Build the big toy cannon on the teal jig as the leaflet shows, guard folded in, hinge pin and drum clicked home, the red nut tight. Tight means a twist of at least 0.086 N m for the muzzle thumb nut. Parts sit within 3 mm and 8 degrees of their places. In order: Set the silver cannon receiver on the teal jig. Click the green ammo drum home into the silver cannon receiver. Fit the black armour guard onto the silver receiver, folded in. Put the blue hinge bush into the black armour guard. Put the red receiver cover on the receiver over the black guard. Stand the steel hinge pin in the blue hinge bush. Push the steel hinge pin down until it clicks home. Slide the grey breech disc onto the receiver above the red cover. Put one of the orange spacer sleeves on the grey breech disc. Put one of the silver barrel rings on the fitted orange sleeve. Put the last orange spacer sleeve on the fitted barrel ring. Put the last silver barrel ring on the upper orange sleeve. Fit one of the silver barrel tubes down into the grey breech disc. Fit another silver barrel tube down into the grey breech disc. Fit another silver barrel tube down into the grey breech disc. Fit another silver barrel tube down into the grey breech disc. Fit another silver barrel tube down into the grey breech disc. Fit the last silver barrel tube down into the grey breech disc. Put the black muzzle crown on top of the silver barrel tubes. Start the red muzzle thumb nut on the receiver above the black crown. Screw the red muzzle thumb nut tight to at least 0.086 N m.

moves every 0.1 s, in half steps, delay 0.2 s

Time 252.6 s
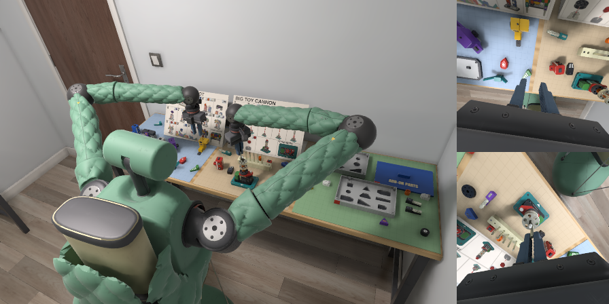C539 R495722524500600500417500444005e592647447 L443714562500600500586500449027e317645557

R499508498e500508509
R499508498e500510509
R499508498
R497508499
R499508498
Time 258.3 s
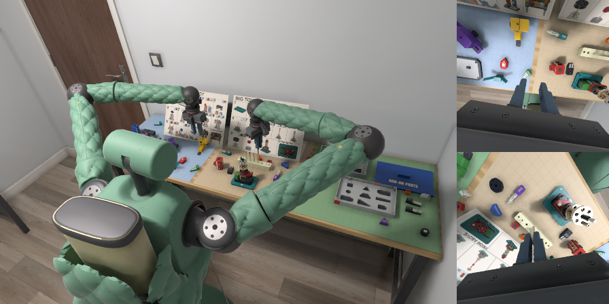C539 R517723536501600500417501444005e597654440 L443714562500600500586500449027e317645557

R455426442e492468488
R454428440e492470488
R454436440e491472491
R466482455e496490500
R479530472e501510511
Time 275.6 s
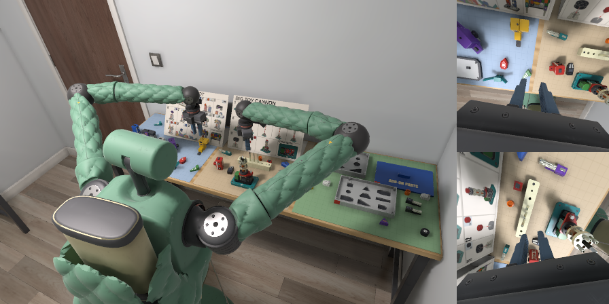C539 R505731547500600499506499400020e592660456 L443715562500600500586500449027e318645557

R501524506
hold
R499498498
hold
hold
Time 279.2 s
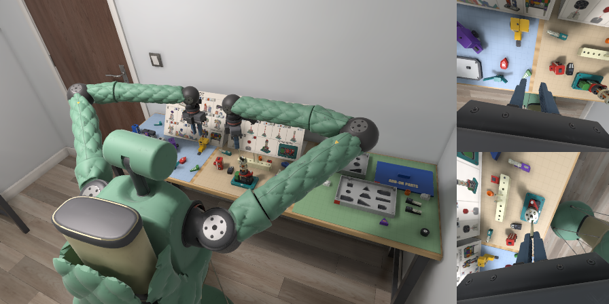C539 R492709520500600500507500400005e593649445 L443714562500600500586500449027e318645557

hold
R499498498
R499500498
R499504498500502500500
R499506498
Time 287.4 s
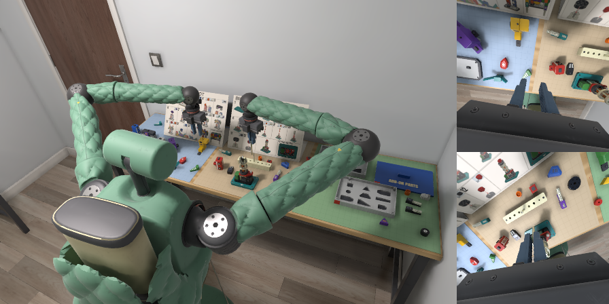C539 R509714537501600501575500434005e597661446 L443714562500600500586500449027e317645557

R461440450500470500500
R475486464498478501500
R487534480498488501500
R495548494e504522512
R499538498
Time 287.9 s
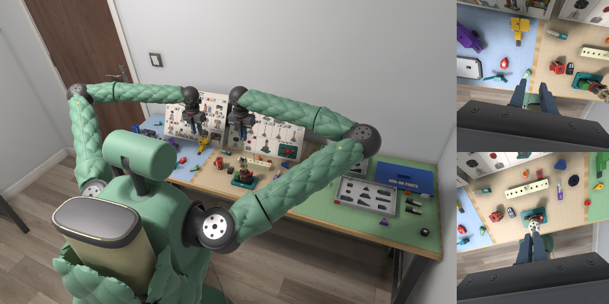C539 R500703525500600500589500455005e596654444 L443714562500600500586500449027e317645557

R499518498
hold
hold
hold
R499498498
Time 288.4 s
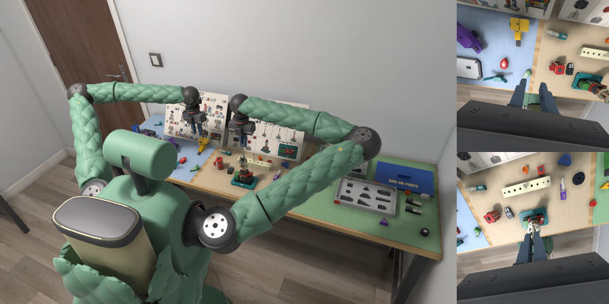C539 R500710525500600500590500456005e597657444 L443714562500600500586500449027e317645557

R497502499500498500500
R497506499
R497506499
R499508498
R499508498
R499508498
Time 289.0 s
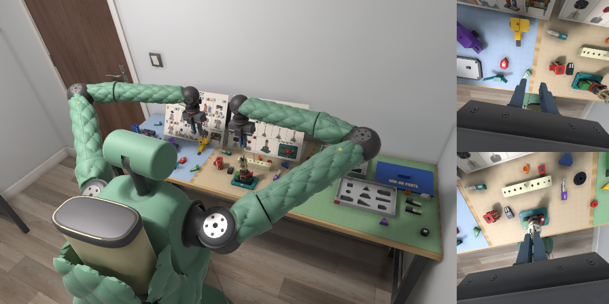C539 R500712525500600500590500457005e597658445 L443714562500600500586500449027e317645557

R499508498
R498508496
R498508496
R499508498
R499508498
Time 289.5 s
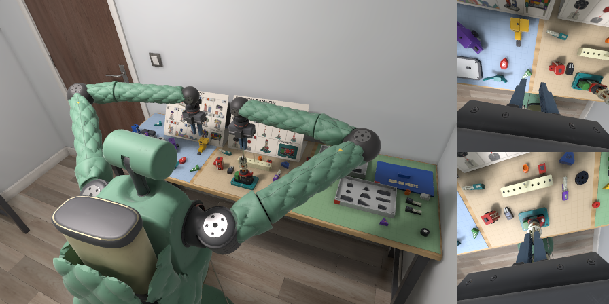C539 R500715525500600500590500457005e597660445 L443714562500600500586500449027e317645557

R499508498
R499508498
R499508498
R497508499
R497508499e497504508
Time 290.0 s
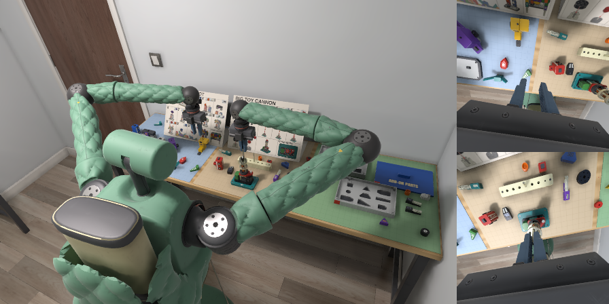C539 R500718525500600500590500457005e597661445 L443714562500600500586500449027e317645557

R499508498e498504505
R499508498e499508507
R499508498e501508506
R499508498
R499508498
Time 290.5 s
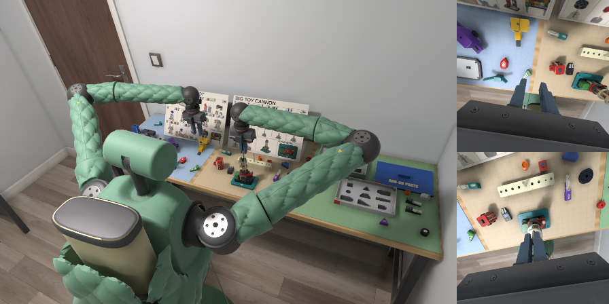C539 R500721525500600500590500457005e597662446 L443714562500600500586500449027e317645557

R499508498
R499508498
R499508498
R497508499
R497508499
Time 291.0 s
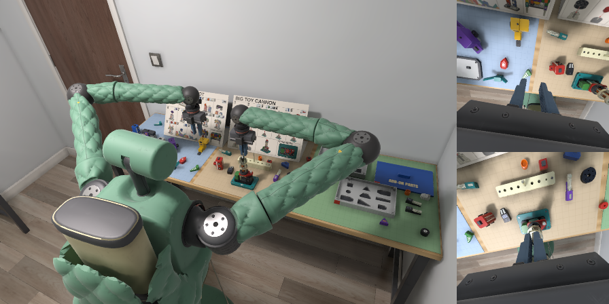C539 R500724525500600500590500457005e598663446 L443714562500600500586500449027e317645557

R499508498
R499508498
R499508498
R499508498
R499508498
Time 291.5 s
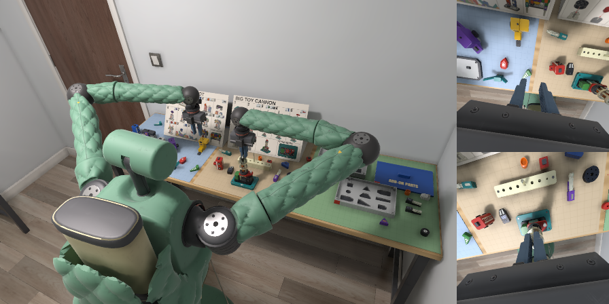C539 R500726525500600500590500457005e598665446 L443714562500600500586500449027e317645557

R499506498
R499502498
hold
hold
R498498496500500500510
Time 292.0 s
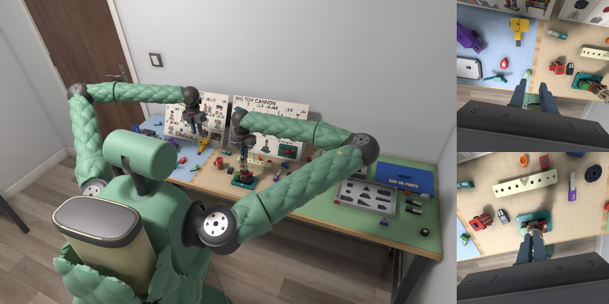C539 R500729525500600500590500457005e598666447 L443714562500600500586500449027e317645557

R499498498500500500509
hold
hold
R497494499
R496478497
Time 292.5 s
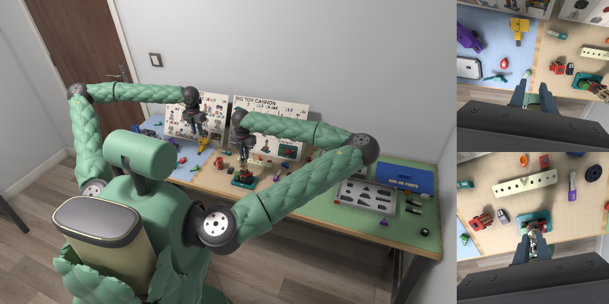C539 R500729525500600500590500457014e598666447 L443714562500600500586500449027e317645557

R500462500
R509462522e496486505
R519474546500500500506e490492516
R529508566e491512527
R535540577e491528536
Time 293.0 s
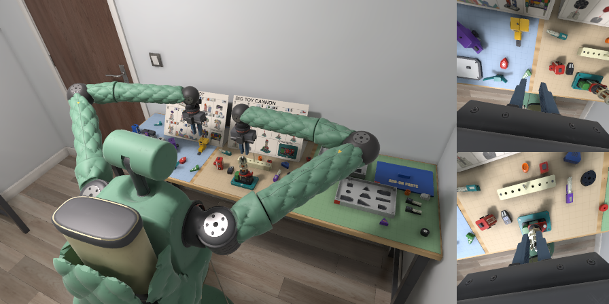C539 R501723528500600500590500457014e597663447 L443714562500600500586500449027e317645557

R533556573e490536539
R527556562e490536537
R518550540e493528526
R507540519
R500522504
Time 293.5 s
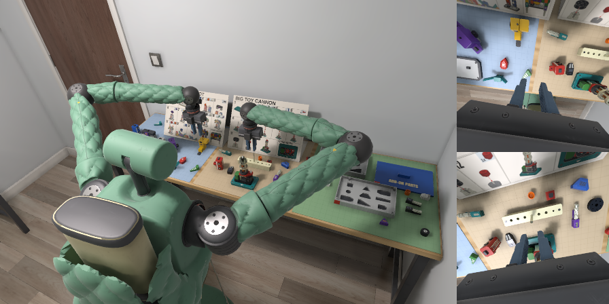C539 R509733545500600499590500457020e596669454 L443715562500600500586500449027e318645557

R500506500
hold
hold
R499512498
R500524496
R501528497
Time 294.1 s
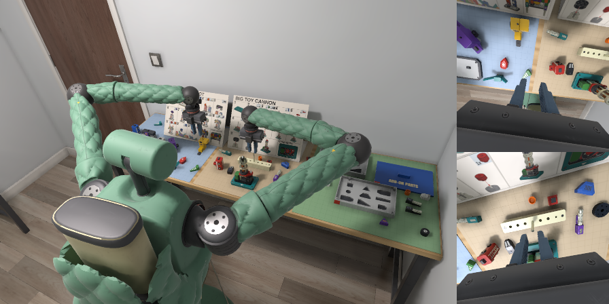C539 R511739548500600500590500457020e596671455 L443714562500600500586500449027e317645557

R499522498
R499514498
hold
hold
R499496498502502499480
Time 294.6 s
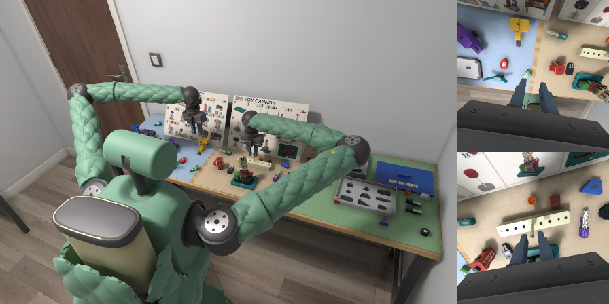C539 R511745548500600500590500457020e596675456 L443714562500600500586500449027e317645557

hold
R499498498500500500500
hold
hold
hold
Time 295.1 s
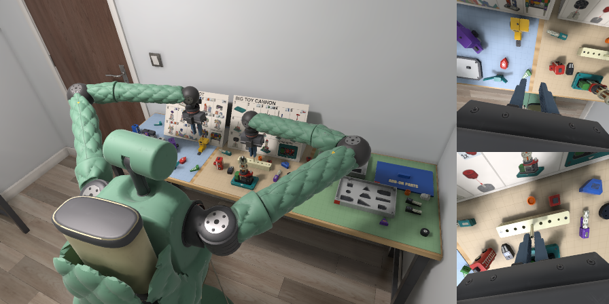C539 R511745548500600500590500456006e596675456 L443714562500600500586500449027e317645557

R499494498
R499478498
R499458498e496484502
R496436493e496472497
R492418484e495470496
R482410464e497468490
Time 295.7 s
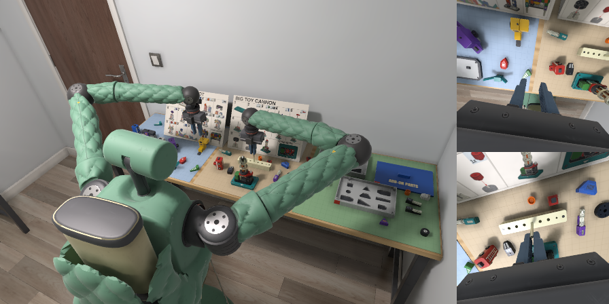C539 R511740548500600500590500456005e596672455 L443714562500600500586500449027e317645557

R475414447e499468485
R473416438e503466479
R471418434e499466480
R470418432e500466478
R469420430e498466479
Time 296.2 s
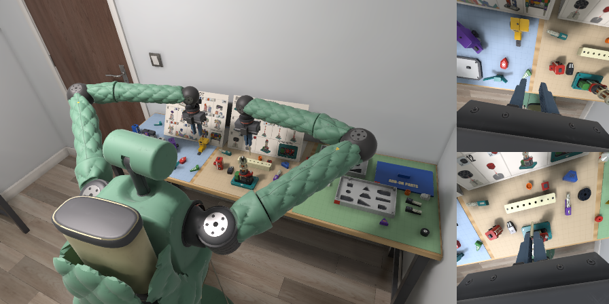C539 R505717536500600501590500456005e596662449 L443714562500600500586500449027e317645557

R466424425e498466479
R465442428
R475494447
R485544471
R495558489e507528510
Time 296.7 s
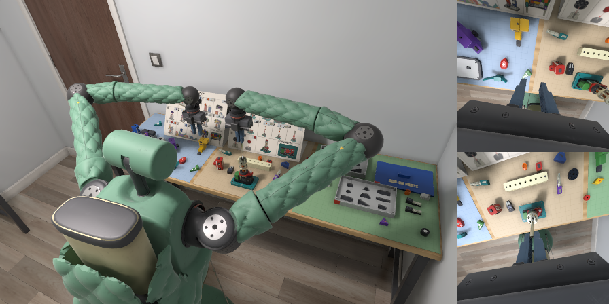C539 R496699517501600501590500456005e596652441 L443714562500600500586500449027e317645557

R498544496e503520510
R498520496
R498504496
hold
hold
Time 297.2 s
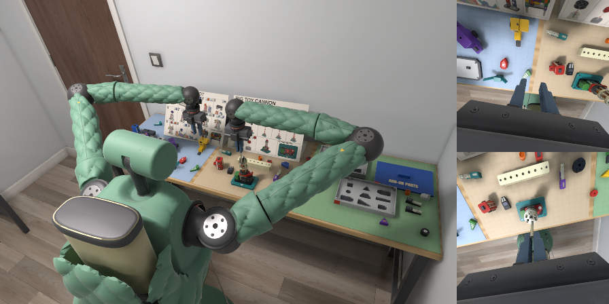C539 R495710515500600500590500456005e597656442 L443714562500600500586500449027e318645557

hold
hold
R499498498
R500502500
R500506500
R499508498
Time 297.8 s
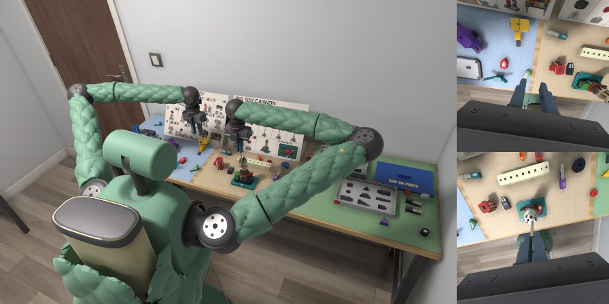C539 R495711515500600500590500456005e597656442 L443714562500600500586500449027e318645557

R499508498
R499508498
R499508498
R499508498
R499508498
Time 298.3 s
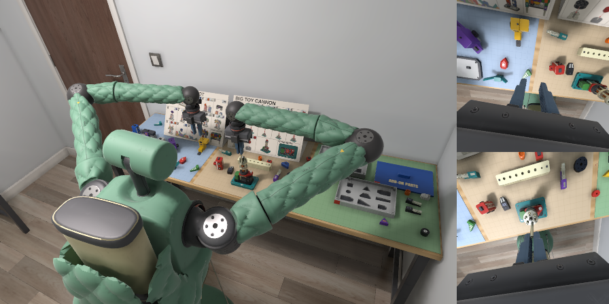C539 R496713516500600500590500456005e597658442 L443714562500600500586500449027e317645557

R499508498
R499508498
R497508499
R497508499
R499508498
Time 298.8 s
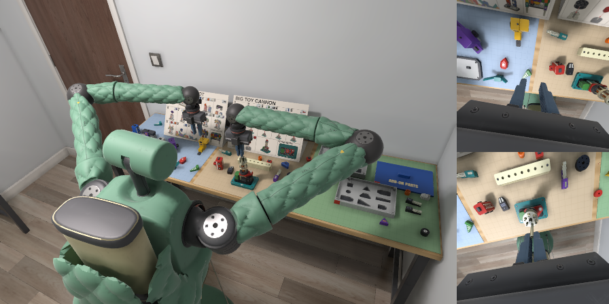C539 R496716516500600500590500456005e598659443 L443714562500600500586500449027e317645557

R499508498
R499508498
R499508498
R499508498e500504504
R499508498
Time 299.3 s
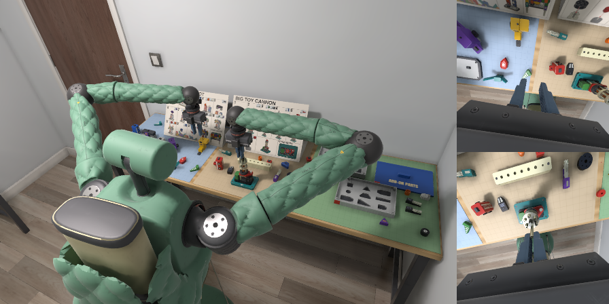C539 R495719516500600500590500456005e598661443 L443714562500600500586500449027e317645557

R499508498
R499508498
R497508499
R497508499
R499508498
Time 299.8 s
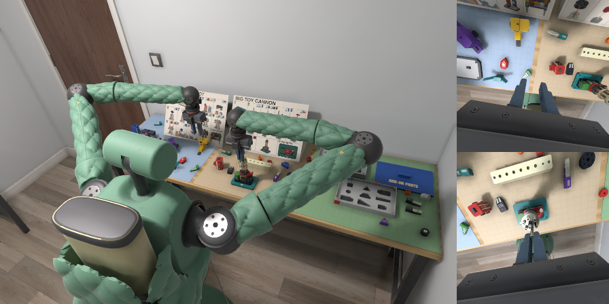C539 R496722516500600500590500456005e598662443 L443714562500600500586500449027e317645557

R499508498
R499508498
R499508498
R499508498
R497508499
